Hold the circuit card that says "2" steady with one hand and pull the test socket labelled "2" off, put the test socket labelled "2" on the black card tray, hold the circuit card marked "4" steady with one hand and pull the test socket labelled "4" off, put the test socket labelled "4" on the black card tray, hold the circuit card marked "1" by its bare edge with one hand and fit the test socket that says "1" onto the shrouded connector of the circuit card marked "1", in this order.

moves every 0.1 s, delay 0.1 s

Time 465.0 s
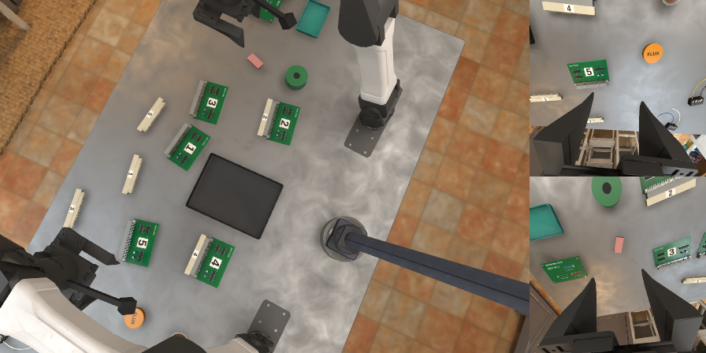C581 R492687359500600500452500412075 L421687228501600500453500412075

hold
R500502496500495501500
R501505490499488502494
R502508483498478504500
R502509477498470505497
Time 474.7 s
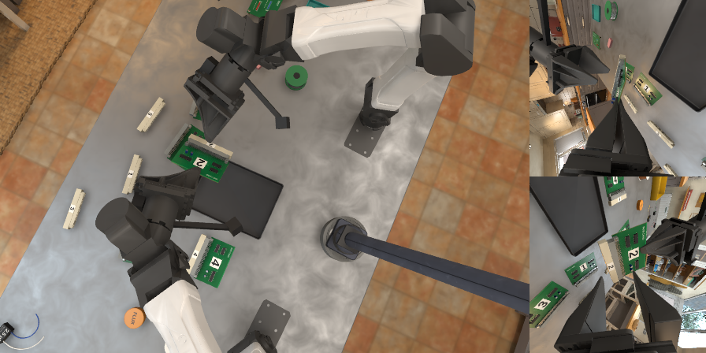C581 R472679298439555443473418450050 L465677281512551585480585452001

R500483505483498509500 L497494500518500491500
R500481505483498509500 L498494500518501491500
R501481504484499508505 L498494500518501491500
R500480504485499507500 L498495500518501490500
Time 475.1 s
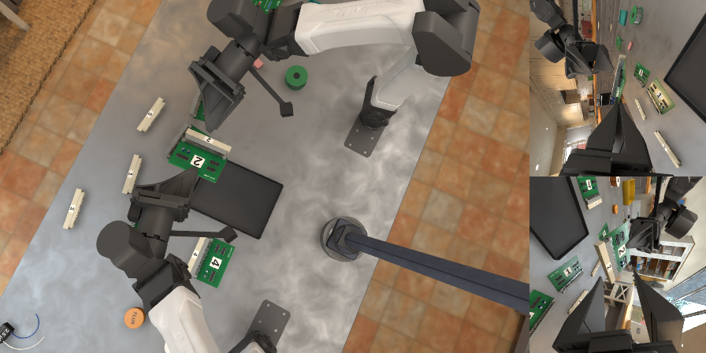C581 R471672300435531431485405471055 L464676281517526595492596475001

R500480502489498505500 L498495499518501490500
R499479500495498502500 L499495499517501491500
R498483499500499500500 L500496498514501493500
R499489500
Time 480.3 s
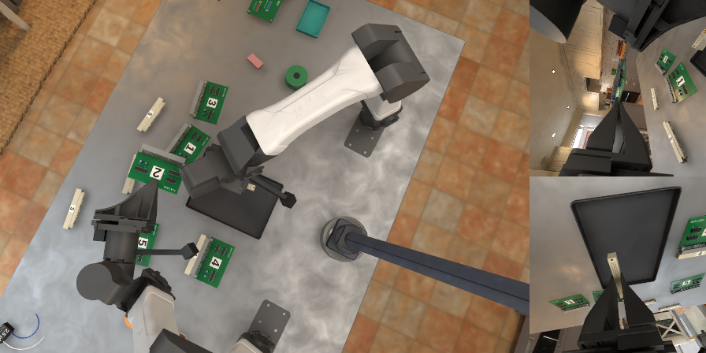C581 R484703279476597510461500408010 L445675275512502599505600497001

R501501499501500499500
hold
R500501500500501500500
R502507502499504499500
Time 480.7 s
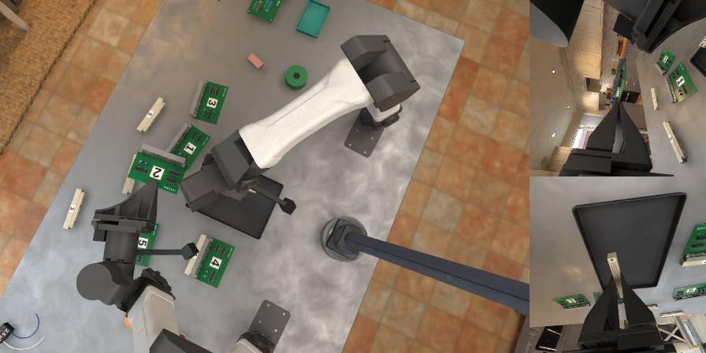C581 R484703278478597512461502408010 L445675275512502599505600497001

R504515503498507498500
R505519503497507498500
R504519502497506499500
R502515502
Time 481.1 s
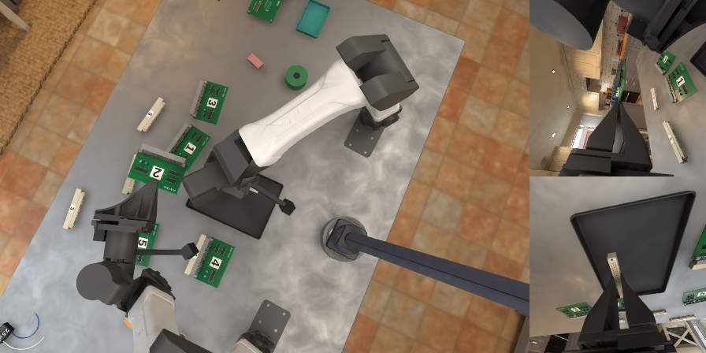C581 R486709279481598511453501412010 L445675275512502599505600497001

R501510501
R500506500
R500503500500501500516
hold
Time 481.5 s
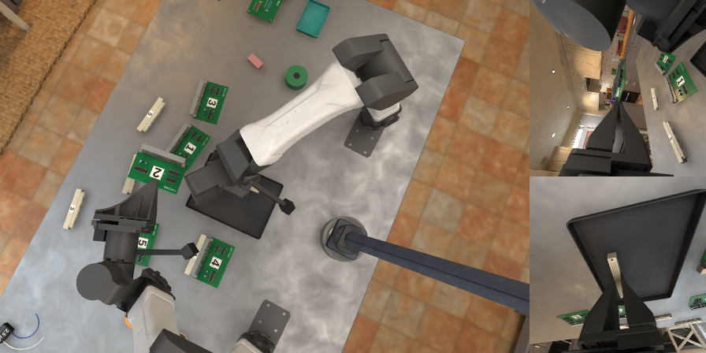C581 R486712280481598511452500412016 L445675275512502599505600497001

hold
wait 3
R500489500
R500477503499500500503
R500464516497501502500
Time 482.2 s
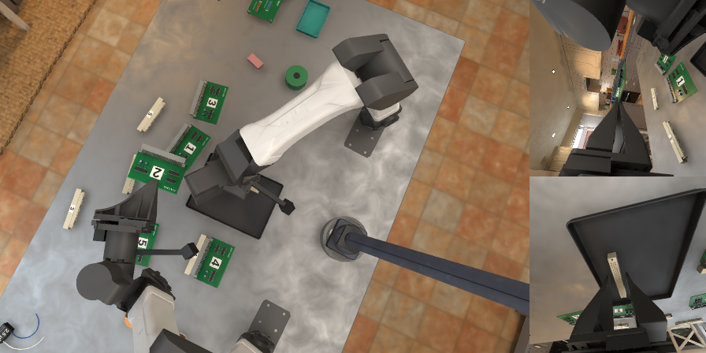C581 R486710280481598511452500412027 L445675275512502599505600497001

R499457530494501504506 L502500501
R499454542491502506500 L508502503496501503500
R499454548489503508500 L516504505492503506500
R496454549488503509500 L523505507488504509500
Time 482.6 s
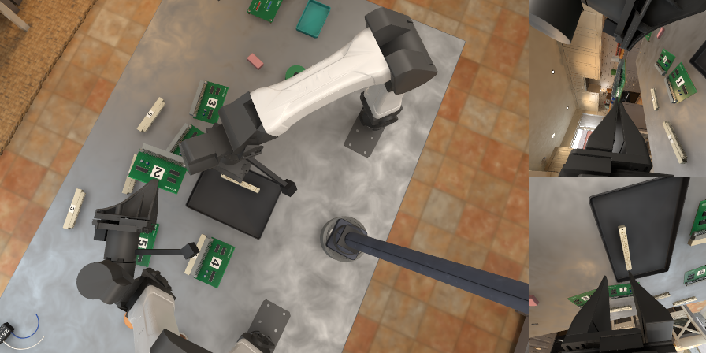C581 R485696289477597504451492413035 L446675276512504599504600496001

R489455543487503510500 L527506509485505510500
R475466517486503511500 L529507510483505511500
R462479492486504511503 L529508510483505511500
R462490479488503509500 L526507507486505510500
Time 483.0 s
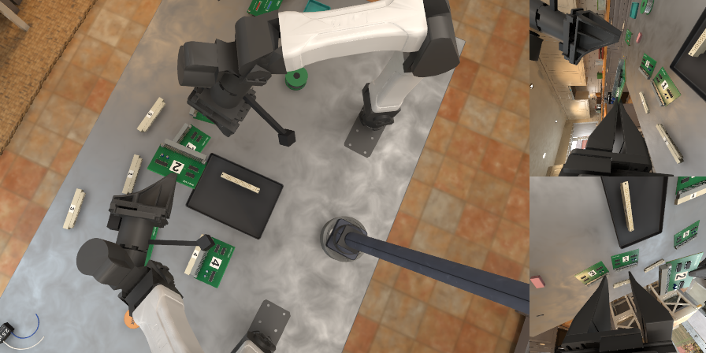C581 R480680303465593490449471419035 L455678279517523596492597478001

R469496480492502506500 L520505505489504508500
R482499487495501503500 L512503503493502505500
R491500494498500501503
R497500498499500500503
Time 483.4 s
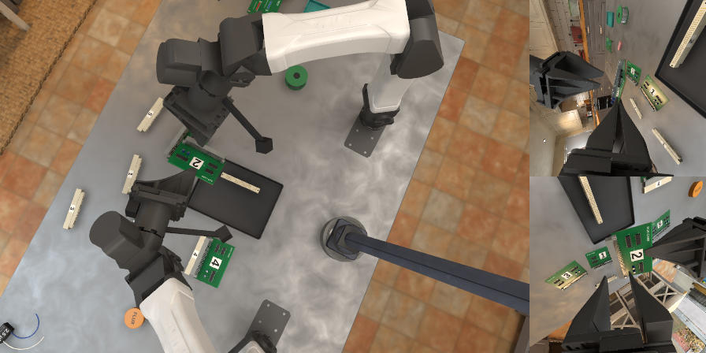C581 R469678296456588480450457425038 L463680281518540590480591463001

R499500499
hold
R500500499500500500500
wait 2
R500500500
R500501499500500501495
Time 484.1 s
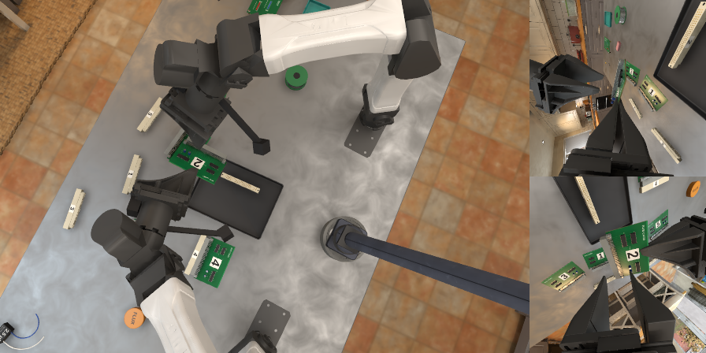C581 R468678296456588479450457425038 L464681281518541590480591463001

R502509496501498502500
R503516492502496504500
R501519491502497503500
R499516493
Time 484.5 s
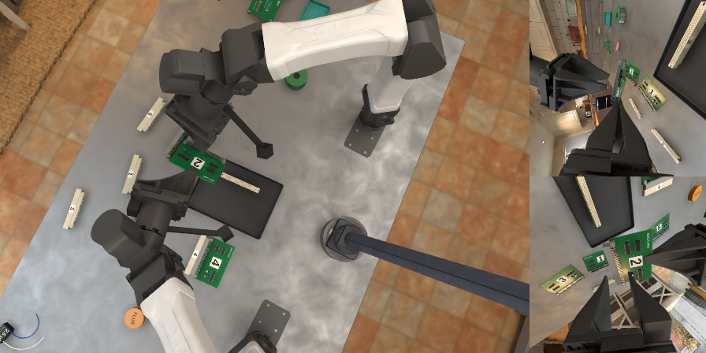C581 R469683294454587479454457423033 L464681281518541590480591463001

R498510496501500501500
R499505498
hold
hold
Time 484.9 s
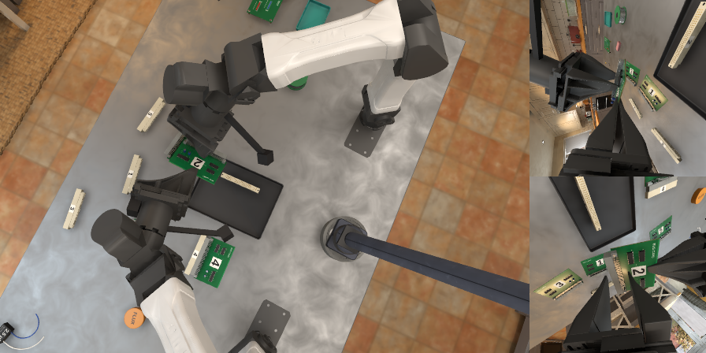C581 R469685293454586480454457422033 L464681281518541590480591463001

R500501500500500500480
hold
hold
R499500500
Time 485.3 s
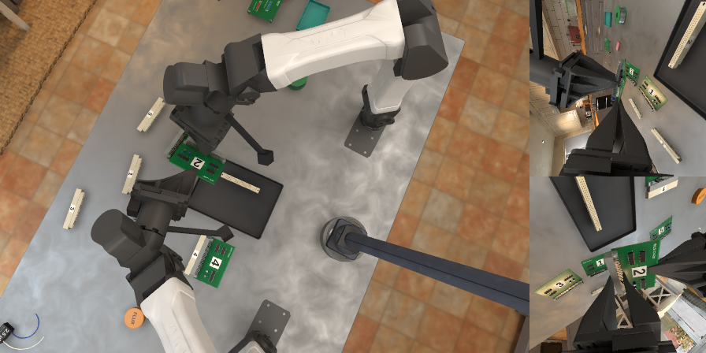C581 R469685293454586480454457422017 L464681281518541590480591463001

hold
R499500500500500500494
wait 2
L500498500501500500519
L499497499
L493493490500503500500
R501501501500499500500 L488491480498507501504
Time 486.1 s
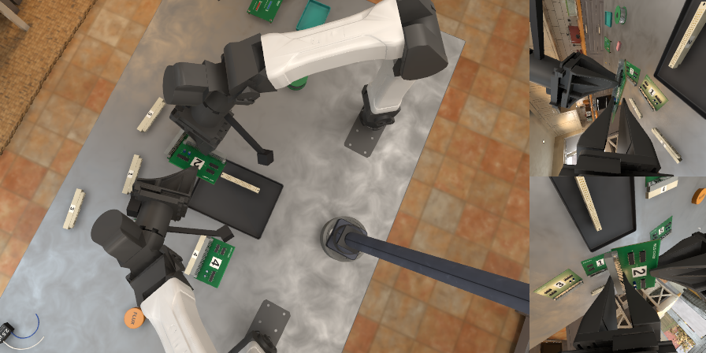C581 R469685293454586480454457422017 L463680281518540590480591463020

R505503506501496500500 L489499473495515509500
R511507512502491501500 L494511470494523518505
R517510516505481502500 L499519468493528525500
R522512515507472502500 L503522469492530527505
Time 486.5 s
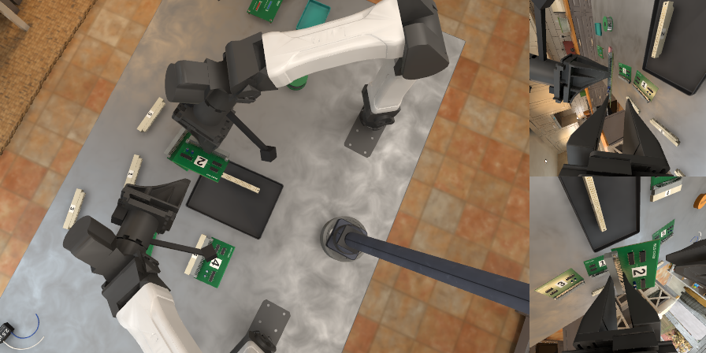C581 R471687295455587479458459419017 L460680272528548583464585462029

R524513515508465502500 L503522469492531528500
R525513516509463502500 L502523468492531528504
R525514516509461502500 L502524467492531528500
R526514517509461502500 L501525467491531528505
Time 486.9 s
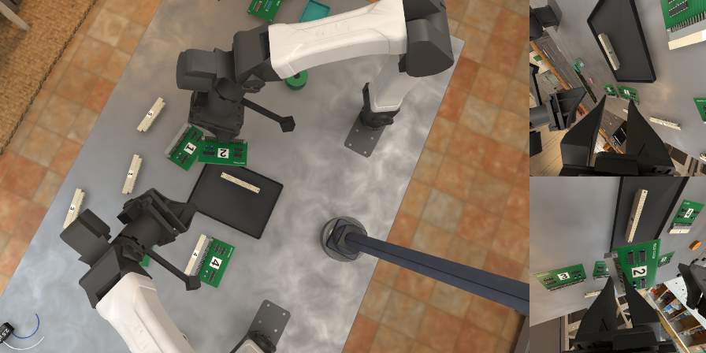C581 R479692301463588471495467406017 L461689261536568564425562477038

R526514517509462502500 L500524468491531528500
R526514518509462502500 L500524469492531528504
R526514518509462502500 L501523470492530528500
R527514518509462501500 L501522473492528526500
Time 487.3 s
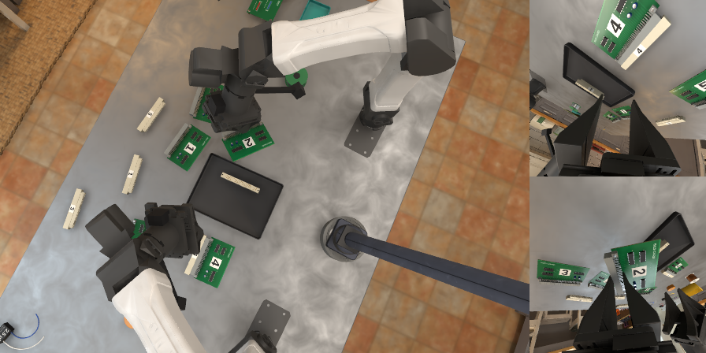C581 R489697308477592468542480412017 L461698249529586542404529507047

R528513517509461501500 L500518477493523522500
R527514517509462502500 L500514482495517516500
R525517515508465502500 L500508489497510509500
R521522514508470502500 L500504495499504504503
